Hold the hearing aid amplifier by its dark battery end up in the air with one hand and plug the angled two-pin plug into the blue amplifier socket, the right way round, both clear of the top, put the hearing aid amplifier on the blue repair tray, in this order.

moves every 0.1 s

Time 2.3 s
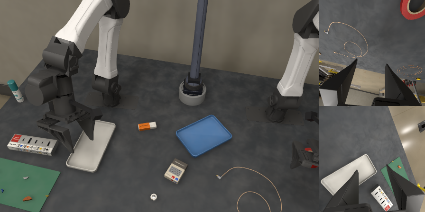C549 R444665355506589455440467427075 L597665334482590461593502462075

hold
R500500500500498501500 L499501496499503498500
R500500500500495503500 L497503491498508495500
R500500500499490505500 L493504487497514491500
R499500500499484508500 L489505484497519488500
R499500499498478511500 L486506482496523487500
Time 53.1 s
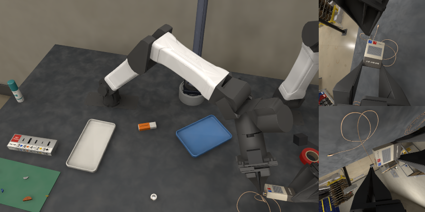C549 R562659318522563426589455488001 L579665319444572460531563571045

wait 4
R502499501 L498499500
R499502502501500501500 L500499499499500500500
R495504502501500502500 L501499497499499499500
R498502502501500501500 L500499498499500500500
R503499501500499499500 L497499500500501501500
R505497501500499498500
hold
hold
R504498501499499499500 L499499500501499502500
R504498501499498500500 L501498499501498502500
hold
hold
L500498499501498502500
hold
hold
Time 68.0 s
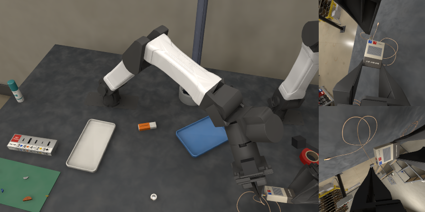C549 R560661316534567434587450494001 L580667319448575460530560574045

hold
hold
L498501500501499500500
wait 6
R499501500501497501500 L496500500501499501500
L495500501502499502500
R499501500500497502500
L495499501
hold
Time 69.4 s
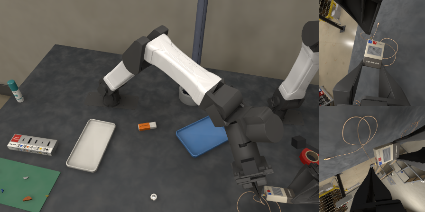C549 R560661316534567434587451495001 L579667319447575460529560574045

hold
R499501500501498501500
hold
L496500501
hold
hold
R499500499501499500500
R500499498 L495500501501500501500
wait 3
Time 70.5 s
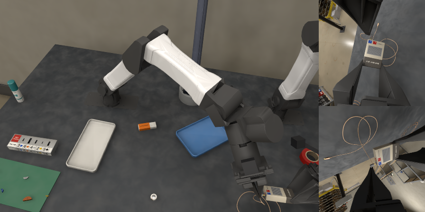C549 R560661316534567434587451496001 L579667319447575460529560575045

hold
R499500498501499500500
hold
hold
R500502499 L499498500501499502500
R500504501 L500497500500499503500
R500505501 L499496500500499504500
L498495500500500505500
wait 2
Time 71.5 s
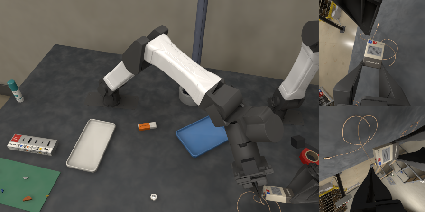C549 R560661316534567434587451496001 L579666319447575460528560575045

hold
hold
hold
L497496501501500504500
L497497500501499504500
hold
L497497500501499503500
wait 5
L497497500501499503500
L496497500
hold
L496497500
L496497500
hold
hold
hold
hold
L495498501500500503500
L494498501500501503500
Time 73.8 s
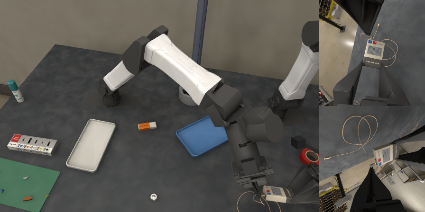C549 R560661316534567434587451495001 L579666319447575460528560575045

hold
L493498502
L492498502500502502500
hold
L491498502
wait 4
R507497501500499497500 L491498504501502503500
R513491500498498494500 L491498506502503504500
R517486500497498492500 L489498508
R519483499497497490500 L488498509503504505500
R521481498496497489500 L486498510503504506500
R522479498496497488500 L486498511504505506500
R522479498
R522479498 L486498511
hold
hold
R529473499495496485500 L483498514505506507500
R536467500493495482500 L480497517506507508500
R540462501493494480500 L477497520506508509500
R544458501492493478500 L475497522507509510500
R546454501491493477500 L474497523507509511500
R548452501491493476500 L473497524508509511500
R548451501
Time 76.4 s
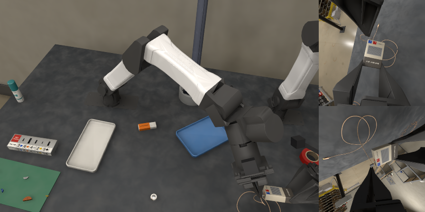C549 R562660317536566434586449497001 L578666319446574461528560575045

R548452501491493476500
hold
L474498524
hold
hold
R551448501490492474500 L471496527509510512500
R555444502489491472500 L467495530509512514500
R558440502488491470500 L465494532510512515500
R561437502488490469500 L464494533510513516500
R561436503488490469500 L464494534
R562434503487490468500 L463494535511513516500
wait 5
R500500500500500500500 L500500500500500500500
hold
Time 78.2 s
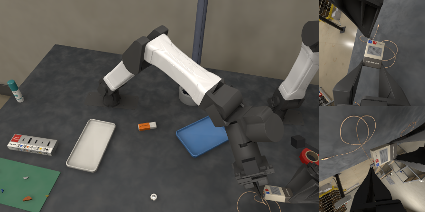C549 R562660317537566434586449497001 L578666319445574461528560575045

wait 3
R497503502501500501500 L500500498499500500500
R492507502502501504500 L503500496499499499500
R488511503503501505500 L504500495498498498500
R486513504504501506500 L506499493498497498500
R487513504504501507500
R489512505503501506500 L504499494498498498500
R497505505502500502500 L500499498499500499500
R505498504500499499500 L495499501500501501500
R509494503499499497500 L493499503501502502500
R510492502499498496500 L493499504
R510492501499499495500
L494499504501502502500
hold
hold
R509492501499499496510
R509492501499499496508
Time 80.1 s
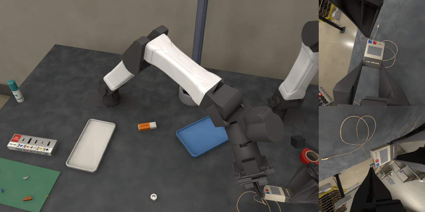C549 R562660317536566434586449497010 L578666319446574461528560575045

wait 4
R501489505500499498500 L496499502501501502500
R494487508500499499500 L498499500500500501500
R489483511501499499500
R486480512
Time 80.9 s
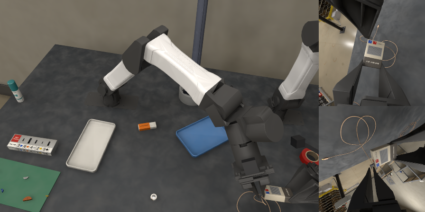C549 R561660317536566434586450497008 L578666319446574461528560575045

R485475507499499498500
R485474501498500497500
R479477496498501497500
R470481492498503497500 L496500502501500501500
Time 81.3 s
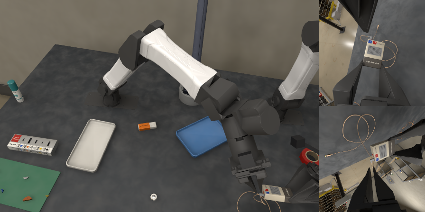C549 R558656317536565433586449496008 L578666319446574461528560575045

R461484489498505498500 L489508511506501502500
R455482487498506498505 L479517521513504502500
R454479486497506497500 L466522533518507502500
R453477486496506496506 L456526543522510501500
